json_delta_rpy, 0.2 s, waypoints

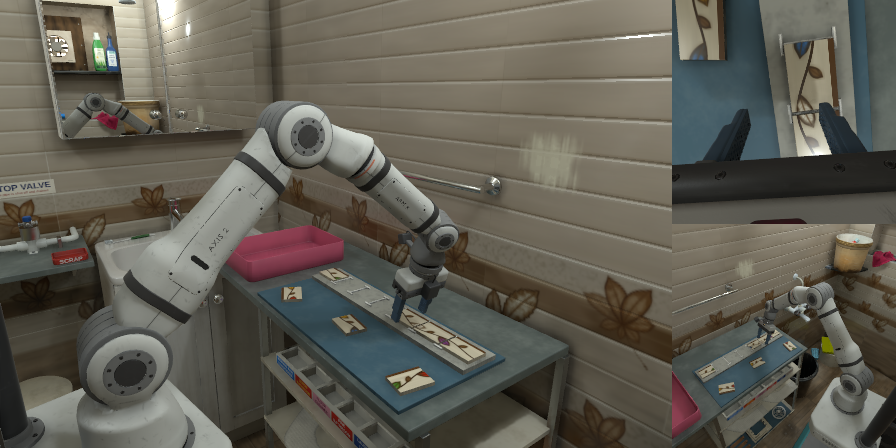R 649 -66 74, 8 32 -95, 97 -23 1, 68. Camera -126 -623 560, 67 69 -28, 71 -70 -1

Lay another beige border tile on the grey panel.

{"arm": {"position": {"x": -26.2, "y": 48.5, "z": -1.3}, "rotation": {"roll": 0.0, "pitch": 0.0, "yaw": -2.0}}}
